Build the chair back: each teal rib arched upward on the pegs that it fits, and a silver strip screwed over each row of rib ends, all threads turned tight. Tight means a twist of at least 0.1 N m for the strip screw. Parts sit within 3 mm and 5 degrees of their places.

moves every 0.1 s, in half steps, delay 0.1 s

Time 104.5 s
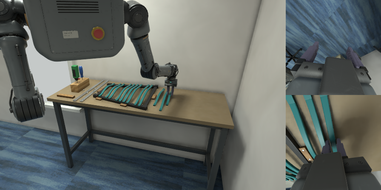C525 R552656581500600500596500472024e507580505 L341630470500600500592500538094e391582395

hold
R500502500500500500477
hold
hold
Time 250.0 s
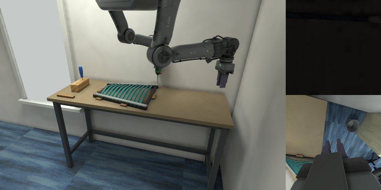C525 R602592474500600500513500401024e515544448 L529613629501600501592500460046e469538564

hold
hold
hold
L501508504
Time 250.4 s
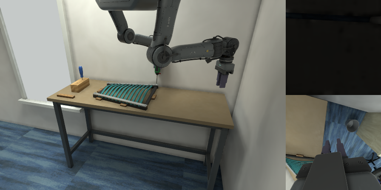C525 R602592474500600500513500401024e515544448 L528613629499600504592503460047e468538564

L499510504
hold
hold
hold
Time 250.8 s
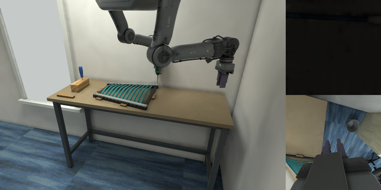C525 R602592474500600500513500401024e515544448 L529613629501600502592500460046e469538564

hold
L500510508
hold
L501510504
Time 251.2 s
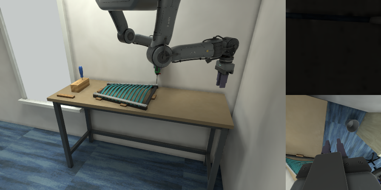C525 R602592474500600500513500401024e515544448 L528614629499600504592503460047e468538564

hold
L497512506
hold
hold
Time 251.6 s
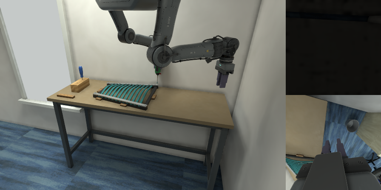C525 R602592474500600500513500401024e515544448 L529614629500600501592501460046e469538564

L501512507
hold
hold
L497512506
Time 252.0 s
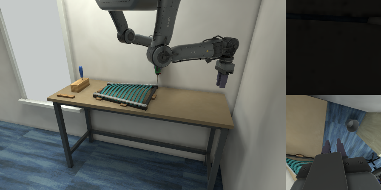C525 R602592474500600500513500401024e515544448 L529614629501600503592500460046e468538564

hold
hold
L501512507
hold
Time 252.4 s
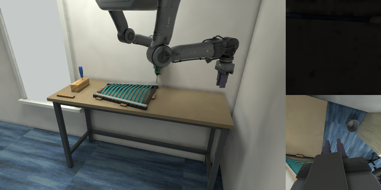C525 R601592474500600500513500401024e515544448 L528614629498600504592503460047e468538565

L499512504
hold
hold
L500514503
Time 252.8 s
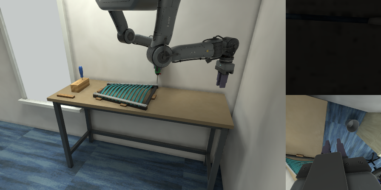C525 R602592474500600500513500401024e515544448 L529614629500600504592502460046e468538564

hold
hold
hold
hold
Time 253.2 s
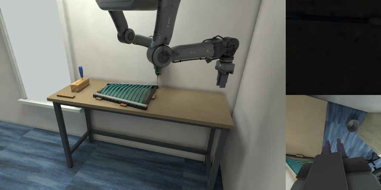C525 R602592474500600500513500401024e515544448 L529615629501600504592501460046e468538564

hold
L496506504
hold
hold
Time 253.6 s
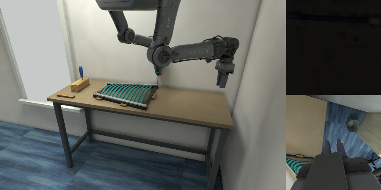C525 R602592474500600500513500401024e515544448 L529615629502600504592500460046e468538563

hold
hold
hold
hold
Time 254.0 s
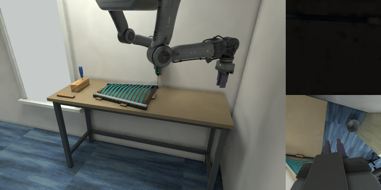C525 R602592474500600500513500401024e515544448 L529615629502600503592499460046e469538563

L494510506
L494512506
hold
hold
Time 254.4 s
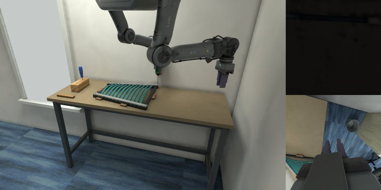C525 R602592474500600500513500401024e515544448 L529615629502600503592499460046e469538563

hold
L494512506
hold
hold
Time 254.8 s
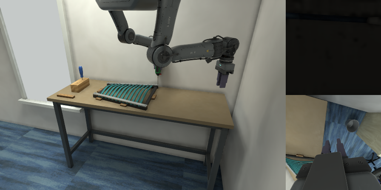C525 R602592474500600500513500401024e515544448 L529615629502600503592499461046e469538563

hold
hold
hold
hold
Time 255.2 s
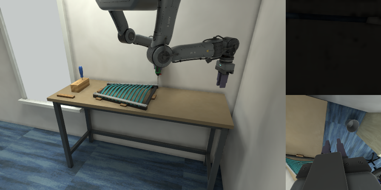C525 R602592474500600500513500401024e515544448 L529615629502600503592499461046e469538563

hold
hold
hold
hold
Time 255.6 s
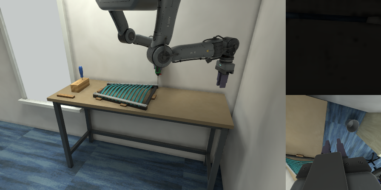C525 R602592474500600500513500401024e515544448 L529615629502600502592499460046e469538564

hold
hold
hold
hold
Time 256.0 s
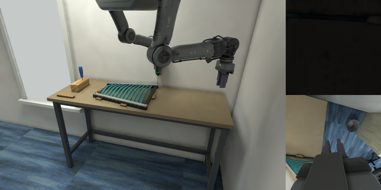C525 R602592474500600500513500401024e515544448 L529616629502600502592499460047e469538564

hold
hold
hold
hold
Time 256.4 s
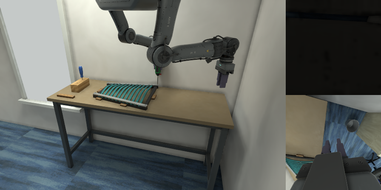C525 R602592474500600500513500401024e515544448 L529616629501600501592499460046e469538564

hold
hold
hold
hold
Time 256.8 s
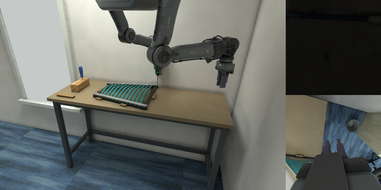C525 R602592474500600500513500401024e515544448 L529616629501600501592500460046e469538564

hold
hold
L497512508
hold
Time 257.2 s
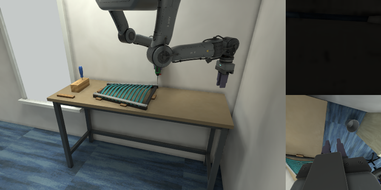C525 R602592474500600500513500401024e515544448 L529616629501600501592500460046e469538564

hold
hold
hold
hold
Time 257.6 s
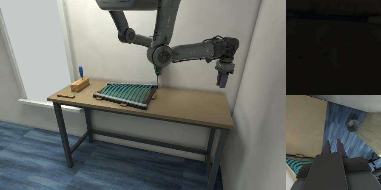C525 R602592474500600500513500401024e515544448 L529616629501600502592500461046e469538564

hold
hold
hold
hold
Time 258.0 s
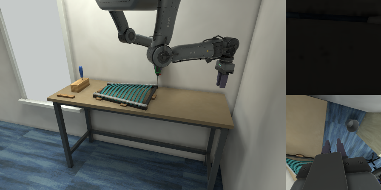C525 R602592474500600500513500401024e515544448 L529616629501600502592500461047e469538564

hold
hold
hold
hold
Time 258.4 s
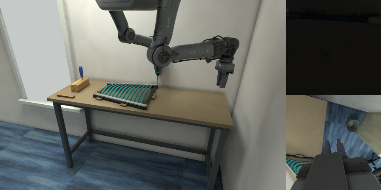C525 R602592474500600500513500401024e515544448 L529616629501600502592500460046e469538564

hold
L496510507
hold
hold
